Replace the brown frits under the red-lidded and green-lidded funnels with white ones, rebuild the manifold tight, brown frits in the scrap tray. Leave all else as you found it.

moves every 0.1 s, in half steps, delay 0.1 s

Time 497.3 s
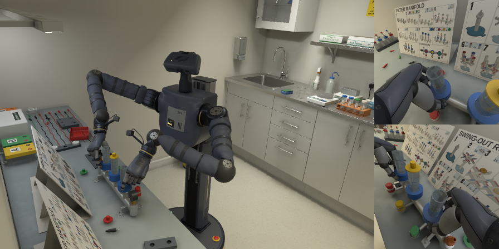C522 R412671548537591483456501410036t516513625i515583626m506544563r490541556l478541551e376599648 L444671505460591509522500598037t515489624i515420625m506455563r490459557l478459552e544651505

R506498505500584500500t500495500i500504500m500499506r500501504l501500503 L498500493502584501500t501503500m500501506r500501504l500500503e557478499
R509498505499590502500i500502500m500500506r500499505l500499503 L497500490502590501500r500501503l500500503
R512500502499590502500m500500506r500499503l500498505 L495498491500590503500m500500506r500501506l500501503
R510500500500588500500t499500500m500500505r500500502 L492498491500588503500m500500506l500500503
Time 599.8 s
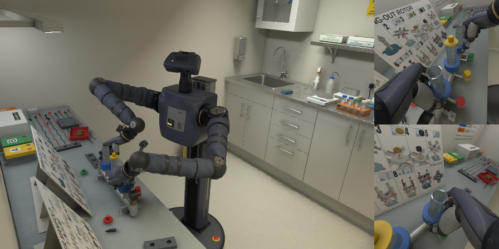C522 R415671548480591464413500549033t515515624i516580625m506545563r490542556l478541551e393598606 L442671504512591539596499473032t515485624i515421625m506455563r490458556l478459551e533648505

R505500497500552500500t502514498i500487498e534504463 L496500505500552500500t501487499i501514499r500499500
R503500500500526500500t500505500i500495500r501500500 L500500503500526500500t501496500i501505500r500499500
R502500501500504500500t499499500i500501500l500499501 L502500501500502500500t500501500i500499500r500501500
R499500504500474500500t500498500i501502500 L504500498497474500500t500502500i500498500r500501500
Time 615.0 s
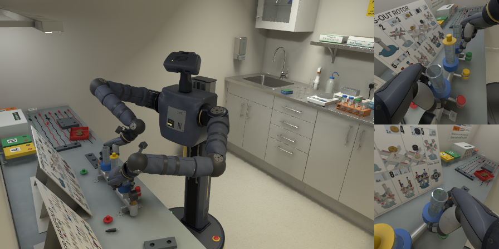C522 R415672548478591466416500554033t515515624i515580625m507545563r490543556l478542551e395598604 L442672504513591539595500468033t515486624i515421625m506455563r490458556l478458551e532645504

R504498501500542500500t501510499i501488499e530498472 L498498503500544500500t501489499i501511499
R503498502500518500500t500502500i500498500 L500498503t500498500i500502500
R503498502500494500500t500499500i500502500 L503498502499494502500t500501500i500499500
R499498504500466500500t500498500i500503500 L506500499497466500500t500502500i500498500
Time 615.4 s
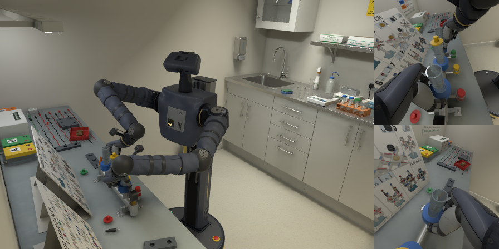C522 R415672548470591473433500574035t515513625i516581625m507545563r490543556l478542551e402598597 L441672505523591534583500445035t515487624i515420626m506455563r490458556l478458551e518642506

R495498506500438500500t500497500i500504500 L510500497498438499500t501503500i501497500
R492498507500414500500t500494500i500505500m500500502r500499501l500499501 L512500497500412500500t501506500i500494500m500501502r500501501l500501501
R491500505500402500500i500503500m500499505r500499502l501498504 L511500499500400500500t500505500m500501505r500503503l500500503
R492498504500406500500m500500506r500498506l500499503 L510498503500406500500t500503500m500502507r500501506l500501504
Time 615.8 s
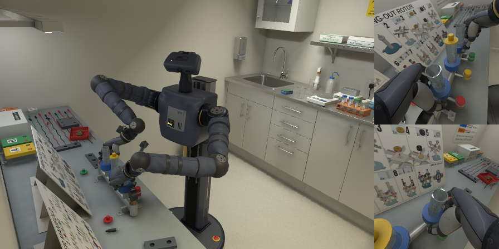C522 R415672548487592462405500532042t515509625i515586625m507545564r490542556l478542552e396595605 L443672504504591540600499493042t515492624i515415626m506455564r490458557l478459552e535645504

R490498503500414500500m500500506r500499504l501498505e446492597 L508498503502414501500m500501507r500501505
R489500501498416499500m500500505l500500503e451500604 L506500505502418501500m500500506l501502504
R491500498498416499500m500499504r500498503l500500503 L507502508500418500500r500500502e525526510
R491500495500416500500r500498503l500500502 L505500509500416500500r500500502l501501503e492564517
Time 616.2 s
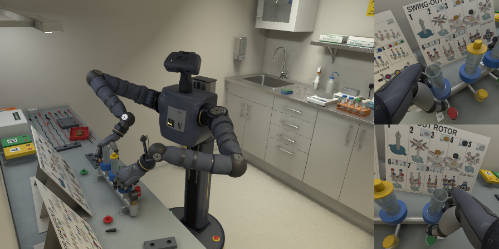C522 R414672549513591462406500467044t516507624i515586625m507544572r490541561l478540557e384593626 L444672505479592534584499554044t515494624i515413626m506457573r490460563l478460557e553644504

R489500494500418500500r500499503 L505500507500414500500i500501500r500500502e469566516
R489500494500420500500m500500501 L505498504500416500500t500499500r500500502l500500502
R492500494501424498500t499504500i499496500r500501502l501499501 L502500504500422500500t500496500i500503500l500500501
R495498493500438497500t499510500i499495500e506484515 L501500506500436500500t500495500i500509500
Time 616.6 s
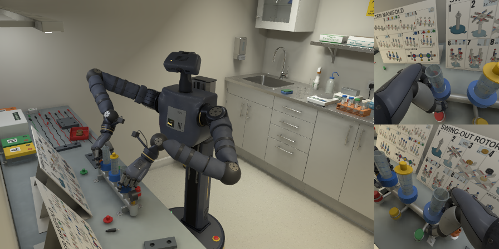C522 R413672548533592477442500419043t515507624i515586625m507543574r490539565l478540558e378595644 L444672505462591515538500592043t515493624i515414626m506456574r490460565l479461559e549656507

R496496492498454499500t499500500i500499500e502496504 L502500504501452498500t500495500i500504500
R499498494497474500500t500501500i501495500m500500499r500501500 L502502501501472498500t500496500i500504500
Rt501506500i502489500m500500497r500500497l500500498 Lt500496500i500499500
Rt502517498i502482498 L502500501t500499500i500502500
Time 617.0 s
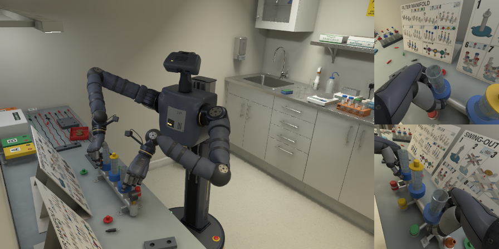C522 R413672548539591486467500406037t515511625i515583625m507544574r490540566l479539559e379594646 L444672506459591504509500600035t515488624i515419626m506456574r490460566l479461560e539658508

Rt501515498m500500497r500500497l501500497 Lt501492500i501509499m500500499r500500499l500500499
R500500503502504501500t501516497i501480497m500500497r500500497 L500500500500504497500t501486499i502516498m500500497r500500497l501500497
R502500504503520500500m500500497l501501498e490518510 L500500500500520497500t501483498i502517498
R503500505500538500500t501515498m500500497r500500497l500500498e481544511 L500500497500538500500t501481497i502518497m500500497r500500497l501499497
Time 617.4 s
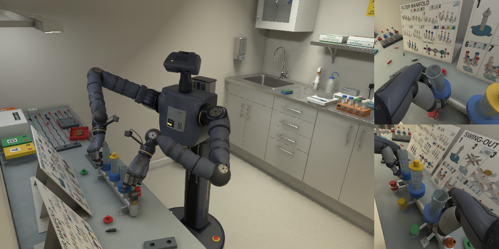C522 R413672548538592486464500407032t515516624i515581625m507544569r491540562l479539556e379594646 L444672506460592505512500599033t515487624i515421625m506456572r490460564l479461558e539658508

R504502508500554500500m500500497l500500498e478562505 L498500496500554500500i501518497m500500497r500500497
R504502508500572500500m500500497r500500497l500500498e486556476 L497500495500572500500m500500497l500500498
R505500509500586500500e500524442 L495502493500586500500m500500497r500500497l500500498e555464492
R508500506500590500500m500500497r499501498l500501498e517498411 L495502493502590501500e540440485
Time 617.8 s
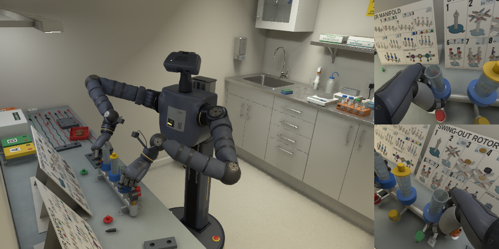C522 R413672548528591471428501431032t515516624i515581625m507544566r491540558l479539553e375604646 L444672505467592522554499584032t516486624i514421625m506456568r490460560l479460555e549655507

R508500506500588500500e530488394 L494502495502586501500m500500497r500499497l500499498e514448486
R508500506500588500500 L494500495502584501500
R509500505502590501500m500501499r500501499l500501499e555484383 L492500497500588500500t500483497m500500497l500499498
R510500503502592501500e561490388 L490500500500592500500
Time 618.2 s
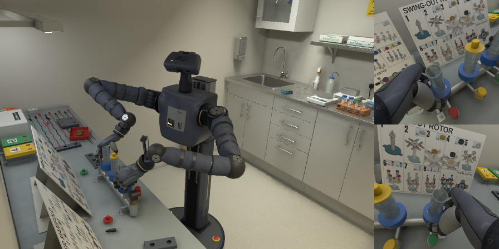C522 R414672548505591459401501489032t516515624i515580625m507544563r490541557l479540552e380603625 L443672504487591538594499535032t516486624i514421625m506456565r490459557l479459552e551646504

R512500502502594501500e575474396 L490500503500594500500t499483497m500499498r500499499l500499499
R511500499500596500500t499516497r500502499l500501500e583466408 L490500503500596500500
R510498497500588500500e566488430 L492500504500588500500
R508498499500566500500e540512453 L493500505500566500500t499484498r499498499
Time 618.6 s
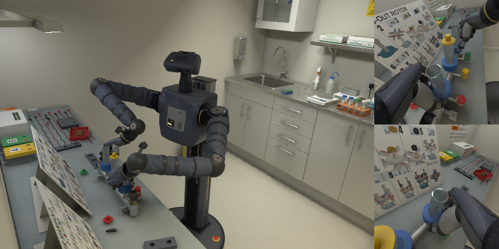C522 R415672548477591466417500555033t516514624i515580625m507545562r490542556l478542551e395598603 L442672504514591539594500467032t515486624i514421625m506455562r490459556l478458551e531645504

R507498501500540500500t500510499i501490499 L498500503500540500500t500491499i502510499r500499500
Rt500501500i500499500r500499500 Lt500499500i500501500r500501500
R502498504500492500500t501499500i500502500 L504500501498492499500t500501500i500498500
R499500504500464500500t500498500i499503500 L506500499498464499500t500502500i500497500e556508488
